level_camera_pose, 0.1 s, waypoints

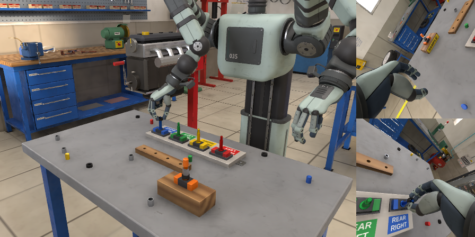R -62 334 951, 1 100 -3, -99 1 -13, 11, tips 13 28 104, 20 51 105, 5 51 104, -8 35 49. L 288 257 602, 0 100 1, 84 -1 55, 34, tips 13 -16 104, 20 -62 105, 5 -63 105, -9 -34 55. Base. Camera 411, 0 34 94, 100 0 0
R485583488501600497401501487011t500500500i500500500m500500500r500500500 L572564400500600501584499555034t500500500i500500500m500500500r500500500 B500500500

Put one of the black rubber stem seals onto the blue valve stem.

R484588488501600497401501487000t500504499i500497499m500499500 L572564400500600500583500556034t500501500r501501500 B501500500
